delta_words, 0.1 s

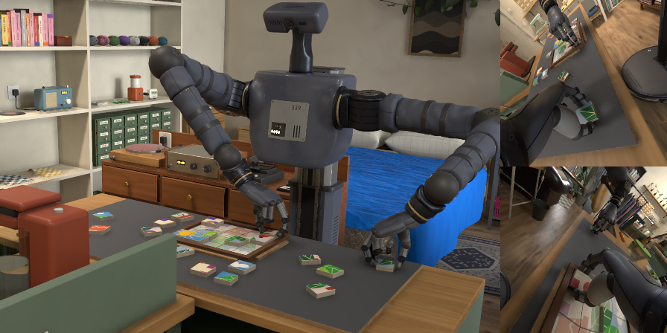R 72 503 1513, 13 99 -8, 83 -15 -53, 38, tips 15 21 125, 24 74 126, 6 74 125, -10 42 56, -22 42 50. L 336 515 1343, 0 100 0, 94 0 -33, 37, tips 15 -22 124, 23 -74 125, 6 -74 125, -10 -40 64, -22 -39 59. Base. Camera 540, 1 22 98, 100 -3 0

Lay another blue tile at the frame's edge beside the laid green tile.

R up 6 open 9t500492500i500506500m500506500r500500501l500499501 L left 1 close 16t501487498i499508498m500507498r500500497l501500497 B500500500
